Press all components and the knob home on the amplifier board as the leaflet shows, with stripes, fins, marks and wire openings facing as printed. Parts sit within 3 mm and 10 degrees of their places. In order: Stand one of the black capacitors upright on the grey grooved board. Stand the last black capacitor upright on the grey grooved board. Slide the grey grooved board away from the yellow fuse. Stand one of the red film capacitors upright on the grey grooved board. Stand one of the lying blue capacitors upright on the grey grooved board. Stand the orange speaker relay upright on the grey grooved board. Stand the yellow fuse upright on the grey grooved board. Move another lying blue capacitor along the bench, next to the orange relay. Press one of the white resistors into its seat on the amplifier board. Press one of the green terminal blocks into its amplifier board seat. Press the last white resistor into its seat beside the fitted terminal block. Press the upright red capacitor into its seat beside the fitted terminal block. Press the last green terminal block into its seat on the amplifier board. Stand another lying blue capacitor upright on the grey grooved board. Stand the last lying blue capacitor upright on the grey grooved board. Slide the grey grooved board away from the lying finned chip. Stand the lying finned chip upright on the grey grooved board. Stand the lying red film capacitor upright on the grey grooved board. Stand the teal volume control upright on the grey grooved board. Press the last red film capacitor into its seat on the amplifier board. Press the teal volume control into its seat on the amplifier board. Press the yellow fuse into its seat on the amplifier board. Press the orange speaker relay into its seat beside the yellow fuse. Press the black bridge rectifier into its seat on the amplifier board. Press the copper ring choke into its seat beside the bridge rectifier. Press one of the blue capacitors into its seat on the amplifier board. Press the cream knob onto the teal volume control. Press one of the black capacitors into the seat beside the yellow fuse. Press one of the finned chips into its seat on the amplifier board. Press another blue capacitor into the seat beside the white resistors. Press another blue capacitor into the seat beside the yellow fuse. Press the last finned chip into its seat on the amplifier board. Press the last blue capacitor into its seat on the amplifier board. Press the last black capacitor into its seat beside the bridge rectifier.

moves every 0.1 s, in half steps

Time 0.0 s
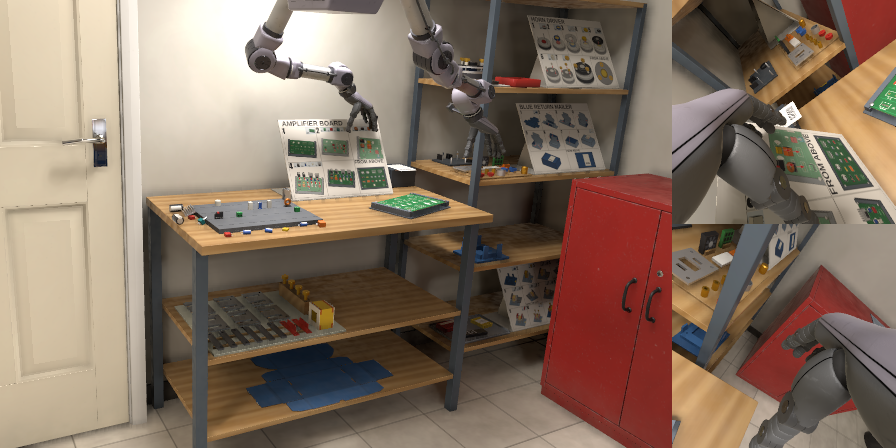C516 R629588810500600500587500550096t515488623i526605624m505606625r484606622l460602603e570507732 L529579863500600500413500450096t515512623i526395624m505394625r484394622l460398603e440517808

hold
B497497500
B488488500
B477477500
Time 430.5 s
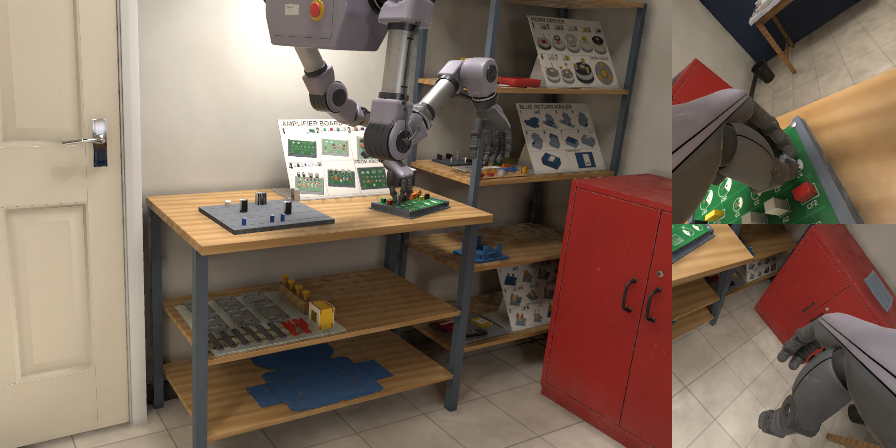C516 R601569683489598481569521569060t515509625i524584626m505584625r486585622l464584610e534554632 L560627791505600498424505565004t515463624i521445625m505443625r488457556l472460551e498542755

L502504499
L499504498
L499506498
L496508498
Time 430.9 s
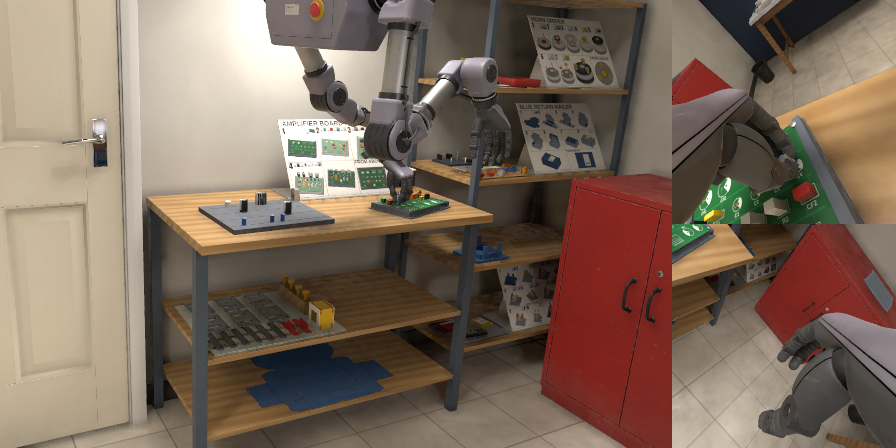C516 R601569683489598481569521569060t515509625i524584626m505584625r486585622l464584610e534554632 L560627791505600498424505565003t515463624i521445625m505443625r488457556l472460551e498542755

L496508498
L496510498
L496510498
L496508498500500500500
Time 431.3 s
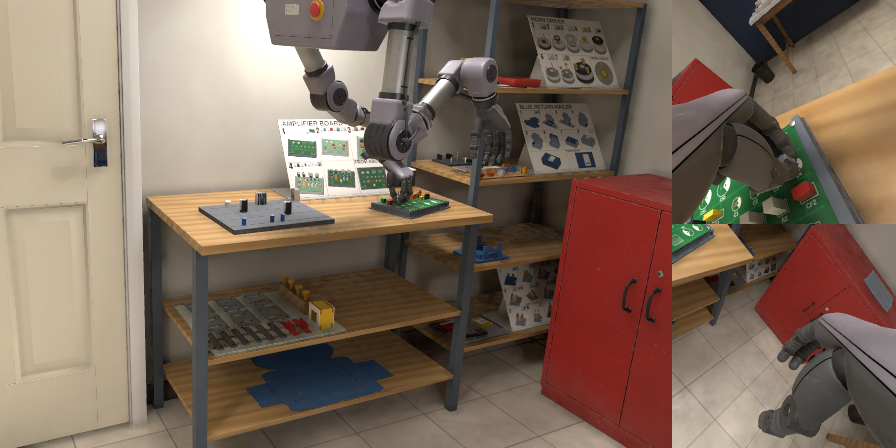C516 R601569683489598481569521569060t515509625i524584626m505584625r486585622l464584610e534554632 L560627791505600498424505565003t515463624i521445625m505443625r488457556l472460551e498542756

hold
hold
L495508496
hold
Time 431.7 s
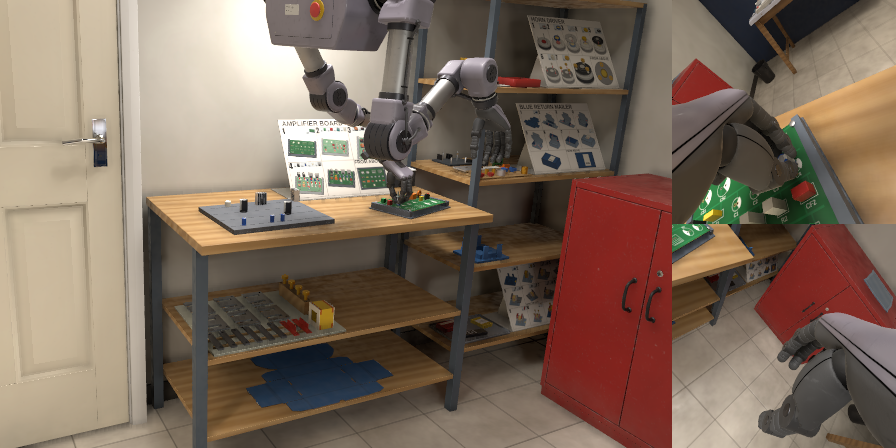C516 R601569683489598481569521569060t515509625i524584626m505584625r486585622l464584610e534554632 L560627791505600498424505565003t515463624i521445625m505443625r488457556l472460551e498542755

L494510494
L494512494
hold
L493514497
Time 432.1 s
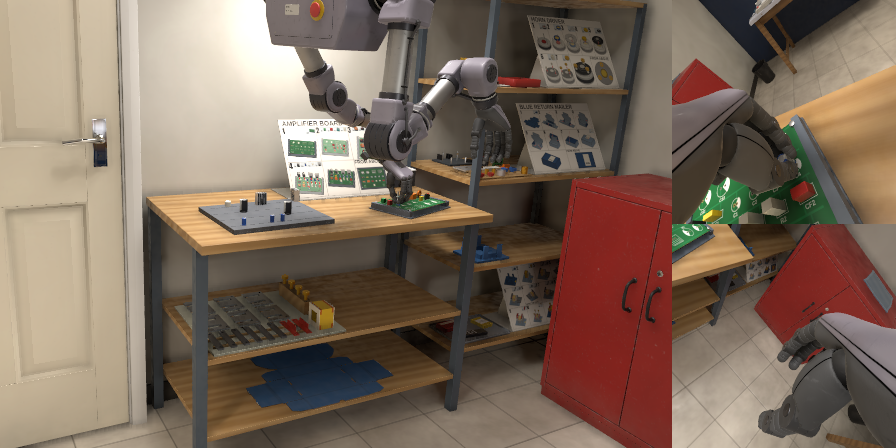C516 R601569683489598481569521569060t515509625i524584626m505584625r486585622l464584610e534554632 L560628791506600498424505565003t515463624i521446625m505443624r488457556l472460551e497542755

hold
Lt503483494i500507498
hold
L495508496
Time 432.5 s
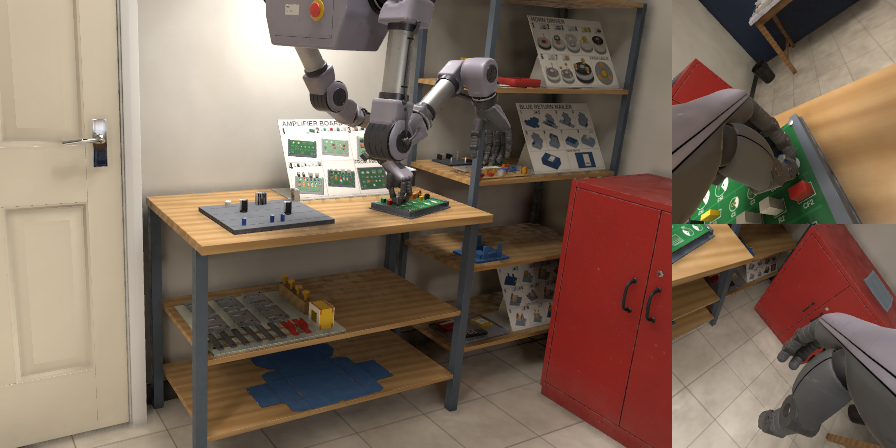C516 R601569683489598481569521569060t515509625i524584626m505584625r486585622l464584610e534554632 L560628791506600498424505565003t515463624i521446625m505443624r488457556l472460551e498542756

Lt503480492i499508496m500511494
Lt503478491i499509496m500512494
L496508498
L496510498i499510496
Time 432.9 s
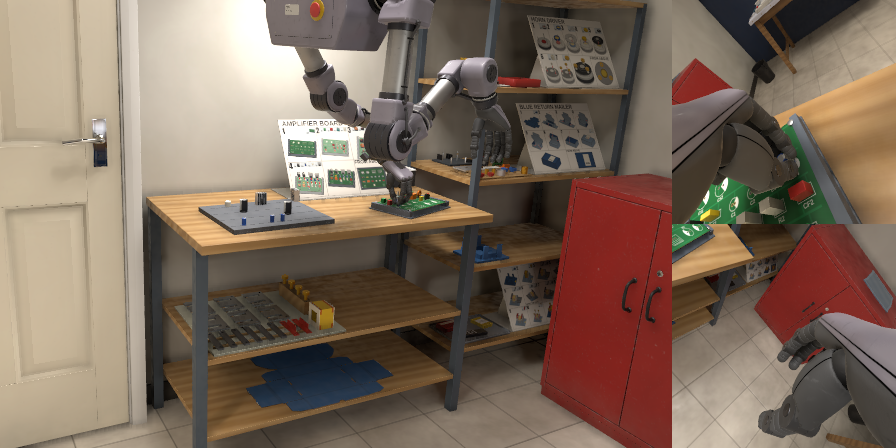C516 R601569683489598481569521569060t515509625i524584626m505584625r486585622l464584610e534554632 L560628791505600498424505565003t515462624i521446625m505443624r488457556l472460551e498542756

L493514497
L492516495
L492512495
hold
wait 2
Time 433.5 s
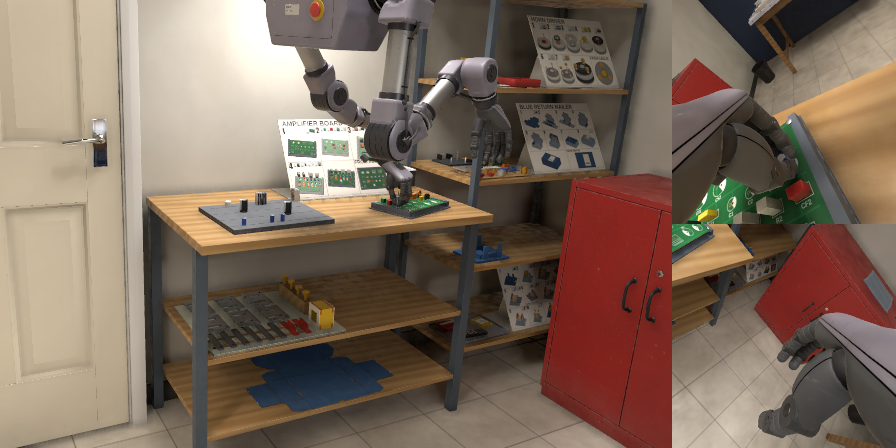C516 R601569683489598481569521569060t515509625i524584626m505584625r486585622l464584610e534554632 L560629791506600498424505565003t515462624i521446625m505443624r488457556l472460551e498542756

L493510497
L496504498
L500498500t503484494i499507497m500510496
Lt501494498i500503499m500503498
Lt500501500i500499500m500500499
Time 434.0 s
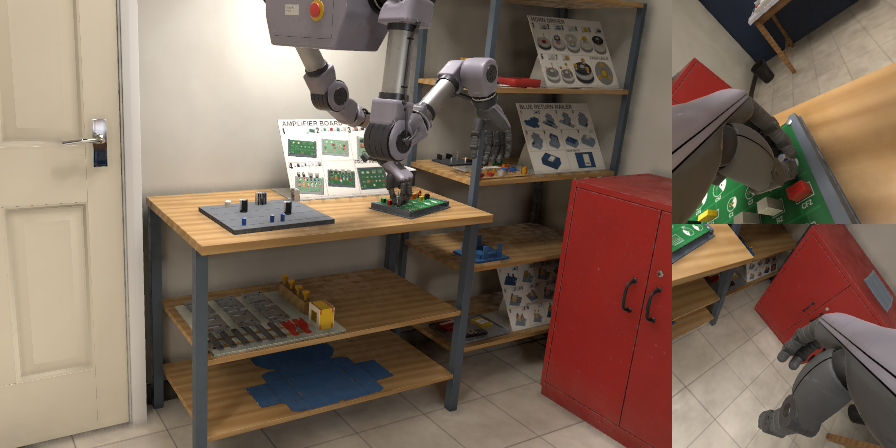C516 R601569683489598481569521569060t515509625i524584626m505584625r486585622l464584610e534554632 L560629791505600498424505565004t515463624i521445625m505442625r488457556l472460551e498542756

Lm500499500
hold
Lt500501500i500499500m500499500
Lt500503500i500497500m500498500
Li500497500m500497500
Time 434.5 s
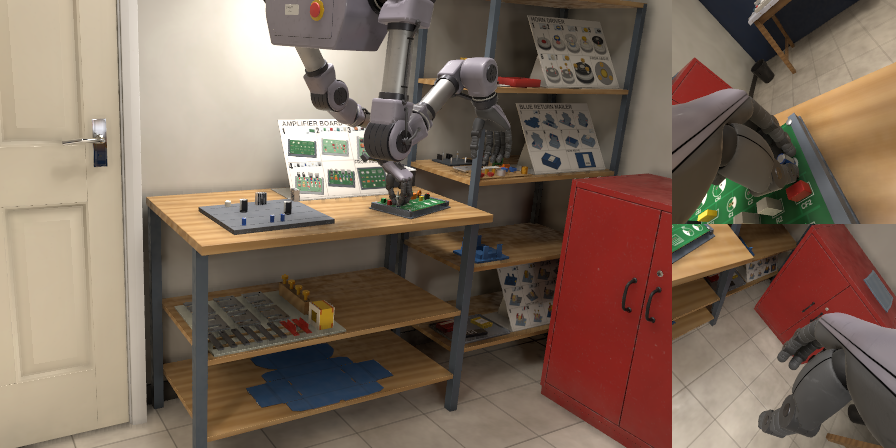C516 R601569683489598481569521569060t515509625i524584626m505584625r486585622l464584610e534554632 L560629791505600498424505565010t515466624i521442625m505439625r488457556l472460551e498542756

Li500497500
Li500497500m500499500r500501503l500501502
Lt500501500m500501500r500501505l500501504
Li500498500m500501500r500501505l500501504
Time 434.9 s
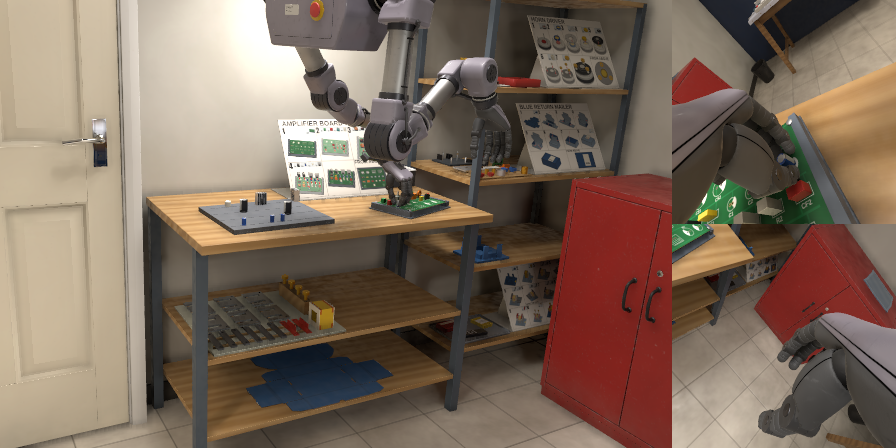C516 R601569683489598481569521569060t515509625i524584626m505584625r486585622l464584610e534554632 L560629791505600498424505565014t515467624i522439625m505438625r488458558l472461553e498542756

Lr500501505l500501505
Lr500501505l500501504
Lm500499500r500501504l500501504
L500498500t500503500i500498500m500497500
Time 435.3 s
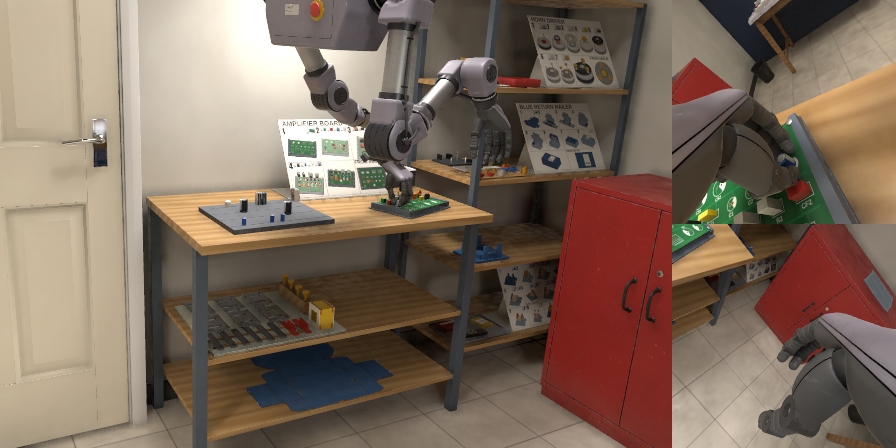C516 R601569683489598481569521569060t515509625i524584626m505584625r486585622l464584610e534554632 L560629791505600498424505565015t515468624i522438625m505438625r489459565l473462559e498542756

L500492500t500506500i501494500m500494500r500501501
L500484500t500506500m500494500
L500472500
L500462500
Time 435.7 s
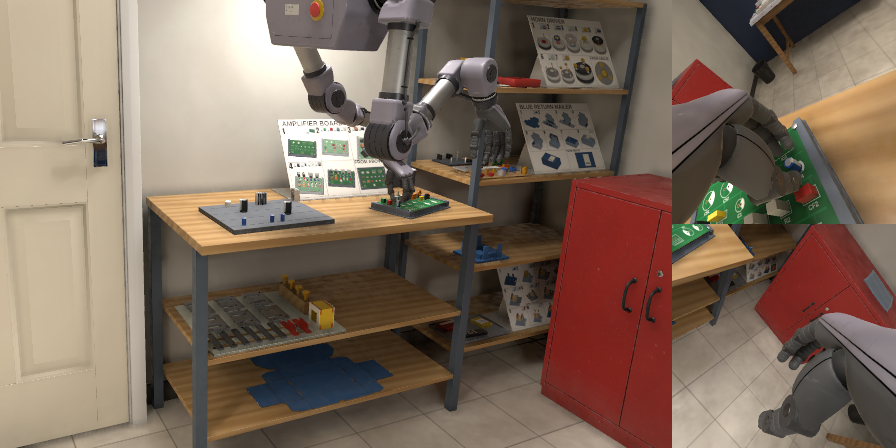C516 R601569683489598481569521569060t515509625i524584626m505584625r486585622l464584610e534554632 L560624791505600498424505565027t515474624i522432625m505432625r489460566l473462560e497543754

L500458500
L499458498
L497448499
L491444501
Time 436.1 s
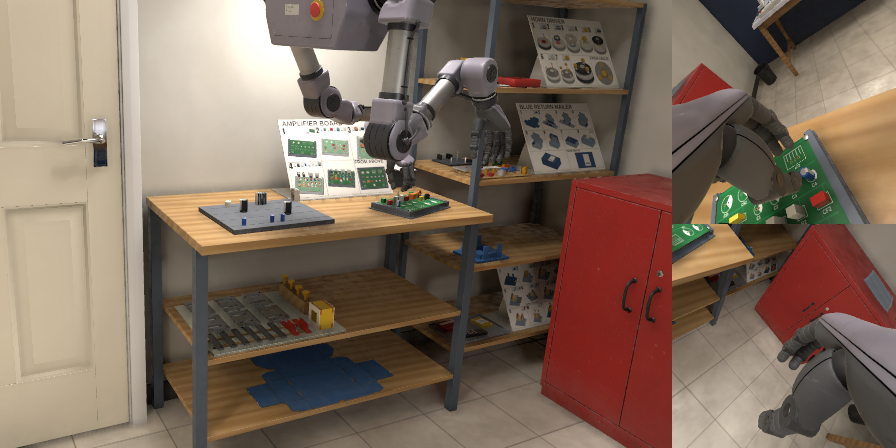C516 R601569683489598481569521569060t515509625i524584626m505584625r486585622l464584610e534554632 L560616791505600498424505565027t515474624i522432625m505432625r489460566l473462560e493546750

L474460504
L453488507500498500500
L431508509
L415520506500498500500
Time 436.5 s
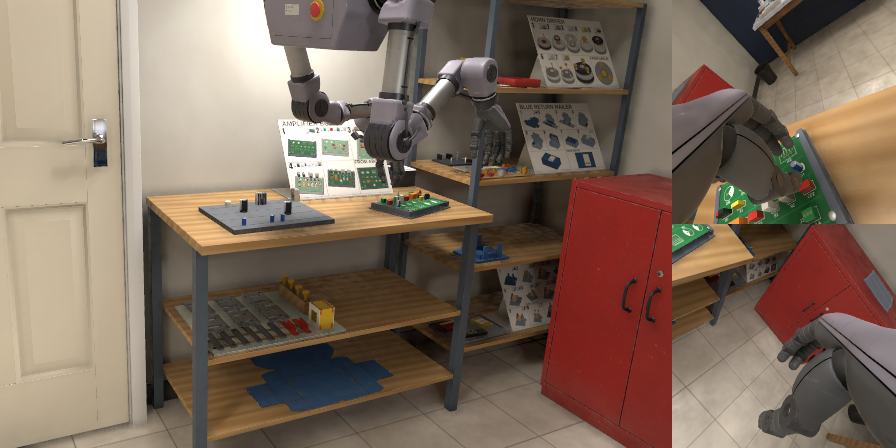C516 R601569683489598481569521569060t515509625i524584626m505584625r486585622l464584610e534554632 L551611792505600499423505564027t515474624i522432625m505432625r489460566l473462560e485550748

L397526508500498500500
L380530506502498499500
L368530504
L361526501503500501500
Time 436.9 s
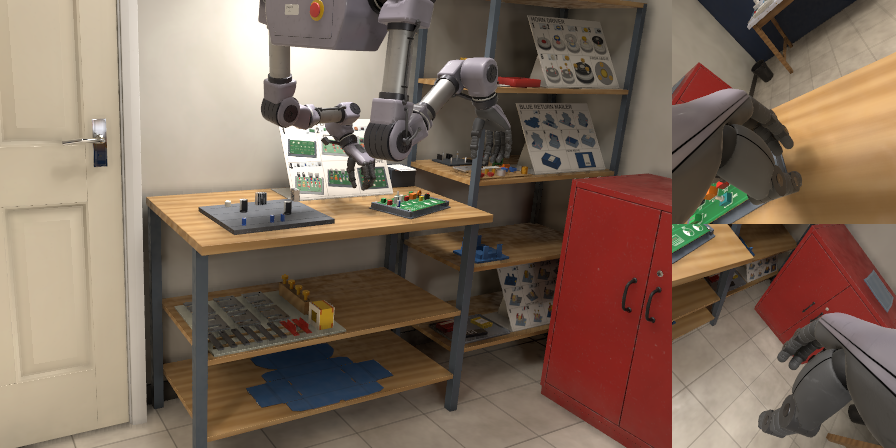C516 R601569683489598482569521569060t515509625i524584626m505584625r486585622l464584610e534554632 L524618792506600500423504563027t515474624i522432625m505432625r489460566l473462560e463553747

L355522498504500502500
L354518496504502502500
L350512494504504502500
L353506492505506501500
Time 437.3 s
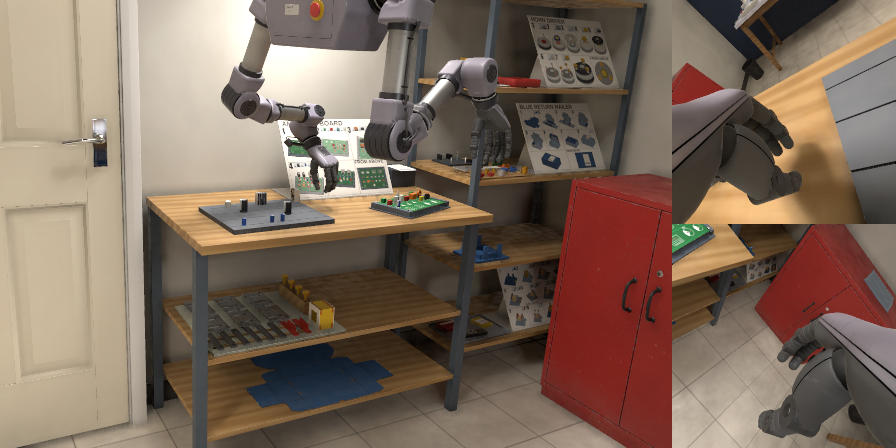C516 R601569683489598482569521569060t515509625i524584626m505584625r486585622l464584610e534554632 L493621791504600504424501565027t515474624i522432625m505432625r489460566l473462560e433548746

L356500488504508502500
L353496483504510502500
L352492481504510502500
L354488478502512503500
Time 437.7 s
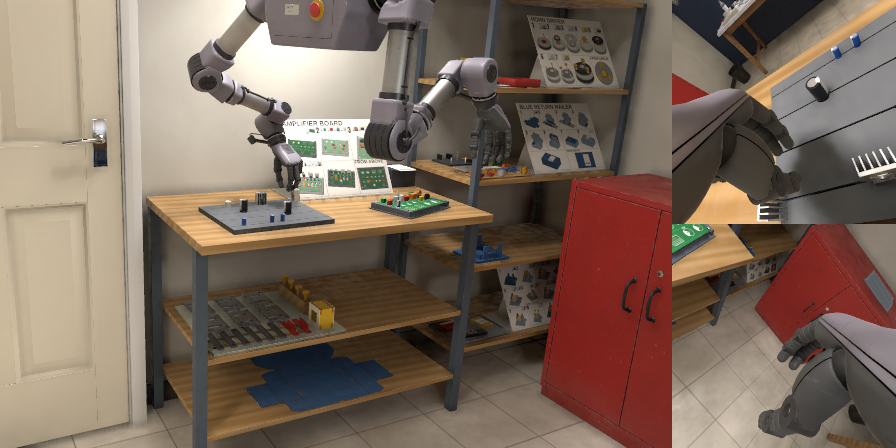C516 R601569683489598482569521569060t515509625i524584626m505584625r486585622l464584610e534554632 L462620786502600507429497570027t515474624i522432625m505432625r489460566l473462560e406530750

L359484474499516503500
L369484471498518504500
L380486467495520503500
L398488465495518503500
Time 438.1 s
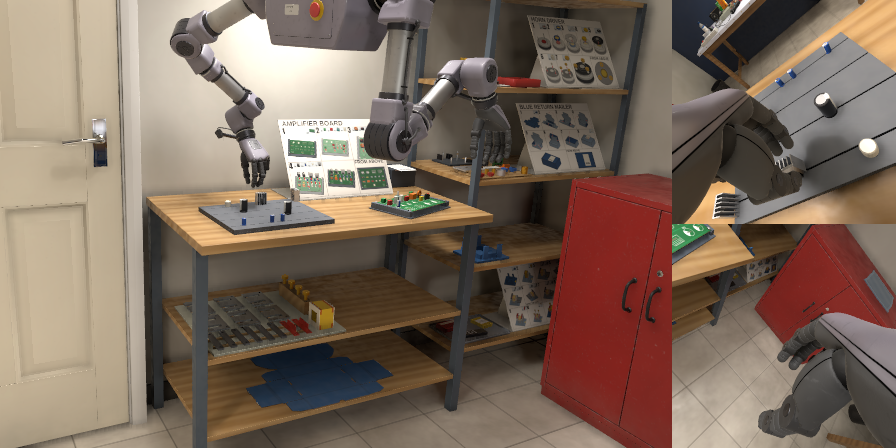C516 R601569683489598482569521569060t515509625i524584626m505584625r486585622l464584610e534554632 L436617779501600505438497579027t515474624i522432625m505432625r489460566l473462560e392507758

L416494464492518502500
L436502466492516502500
L459514473494512501500
L475524482497506502500
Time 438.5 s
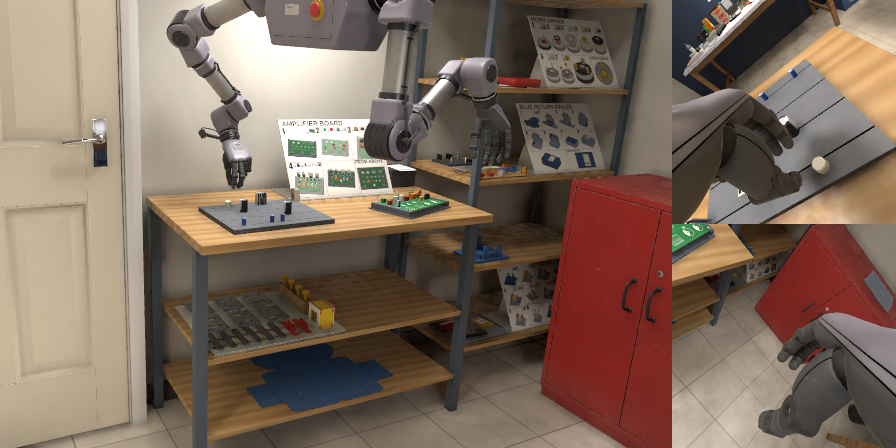C516 R601569683489598481569521569060t515509625i524584626m505584625r486585622l464584610e534554632 L424618773500600501446500584027t515474624i522432625m505432625r489460566l473462560e390501759

L491524493
L498520497498500501500
L500512500
L500504500
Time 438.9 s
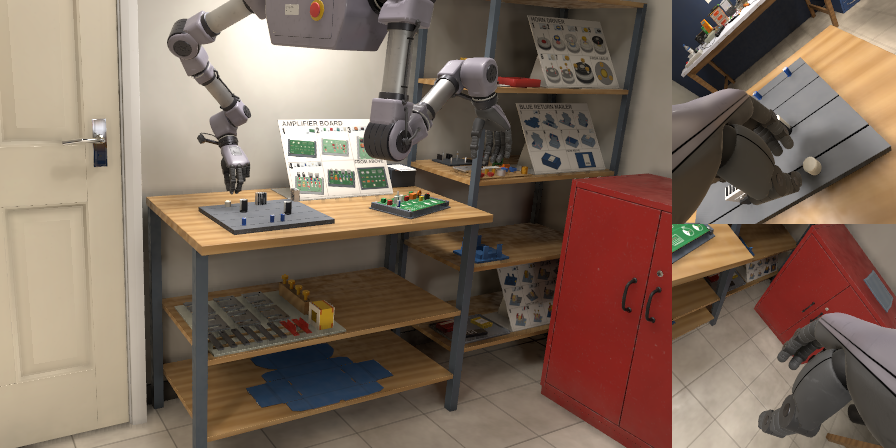C516 R601569683489598481569521569060t515509625i524584626m505584625r486585622l464584610e534554632 L423621772500600500447500585027t515474624i522432625m505432625r489460566l473462560e391507755

hold
hold
L491520496
L486540492500502500500
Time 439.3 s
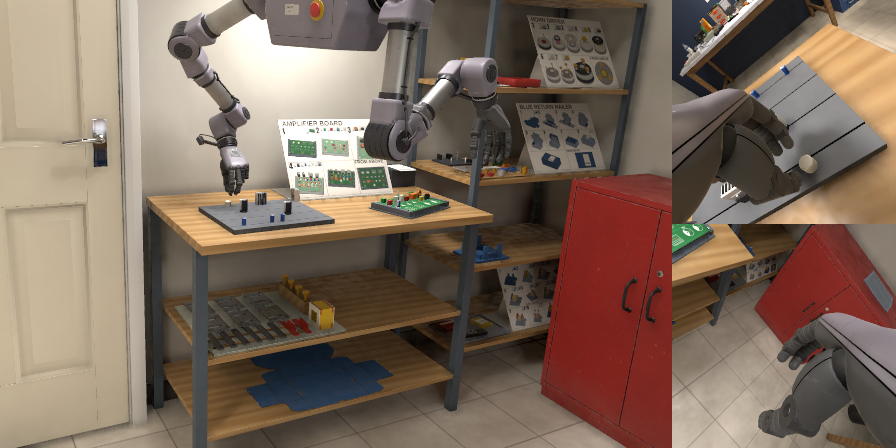C516 R601569683489598481569521569060t515509625i524584626m505584625r486585622l464584610e534554632 L422624772500600500447500585027t515474624i522432625m505432625r489460566l473462560e391509754

L488544488
L491534493
L495524499501500502500
L498518501
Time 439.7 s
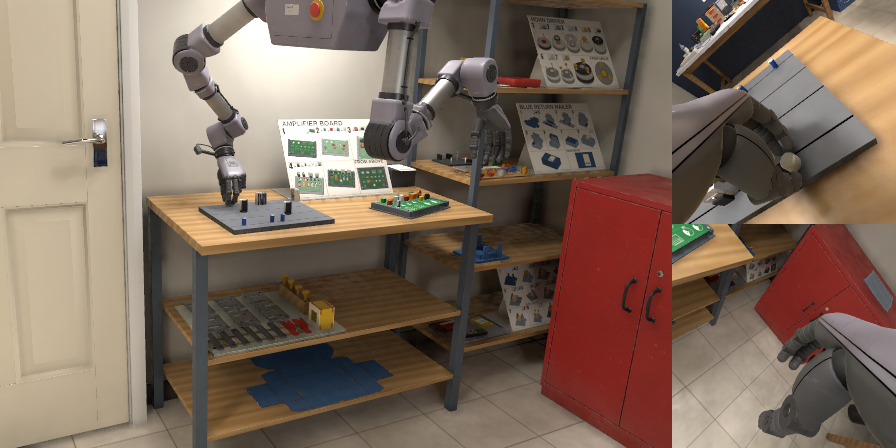C516 R601569683489598481569521569060t515509625i524584626m505584625r486585622l464584610e534554632 L420630771500600500447500585027t515474624i522432625m505432625r489460566l473462560e395518748

L500512500
hold
hold
Lt500499500i500501500m500501500
Lt500496500i500504500m500504500
